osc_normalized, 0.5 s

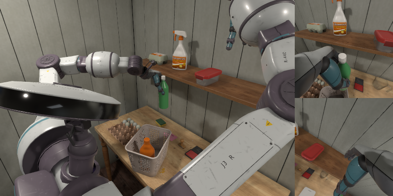R 764 -26 1633, 0 0 -100, 100 0 0, 119, tips 21 -14 152, 30 130 154, 6 130 155. L 690 345 1321, 30 -44 -85, -82 -58 1, 52, tips 21 -21 153, 29 -92 154, 5 -95 154. Camera -15 -409 1781, 54 71 -45, 79 -62 -3

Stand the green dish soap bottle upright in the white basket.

[0.000, 0.001, 0.000, 0.000, 0.000, 0.000, -1.00, 0.000, 0.000, 0.000, 0.000, 0.000, 0.000, 0.000, 0.000, 0.000, -0.170, 0.140, -0.724, -0.003, 0.007, -0.089, 0.38, 0.000, 0.000, 0.000, 0.000, 0.000, 0.000, 0.000, 0.000, 0.000]
